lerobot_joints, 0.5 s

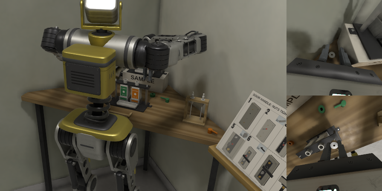R joints 88 25 -101 93 88 -78 -95, 452 -75 170, 0 1 -100, -30 -95 -1, 22. L joints 59 22 -91 45 2 -9 -100, 696 175 51, 82 -24 -51, -28 -96 0, 32. Torso joints 475. Base. Camera -1036 -500 848, 85 26 -45, 31 -95 5
{"right_j1.pos": 88.1, "right_j2.pos": 25.1, "right_j3.pos": -100.6, "right_j4.pos": 92.7, "right_j5.pos": 87.8, "right_j6.pos": -78.4, "right_j7.pos": -94.6, "right_grip.pos": 20, "left_j1.pos": 58.9, "left_j2.pos": 22.4, "left_j3.pos": -90.8, "left_j4.pos": 44.9, "left_j5.pos": 2.2, "left_j6.pos": -8.6, "left_j7.pos": -100.1, "left_grip.pos": 29, "t1.pos": 475.0, "forward.pos": 0.0, "left.pos": 0.0, "turn_left.pos": 0.0}

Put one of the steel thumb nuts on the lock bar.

{"right_j1.pos": 85.1, "right_j2.pos": 24.2, "right_j3.pos": -102.1, "right_j4.pos": 91.3, "right_j5.pos": 84.8, "right_j6.pos": -76.0, "right_j7.pos": -94.4, "right_grip.pos": 11, "left_j1.pos": 58.9, "left_j2.pos": 22.4, "left_j3.pos": -90.7, "left_j4.pos": 44.9, "left_j5.pos": 2.2, "left_j6.pos": -8.6, "left_j7.pos": -100.0, "left_grip.pos": 29, "t1.pos": 475.0, "forward.pos": 0.0, "left.pos": -0.1, "turn_left.pos": 0.0}
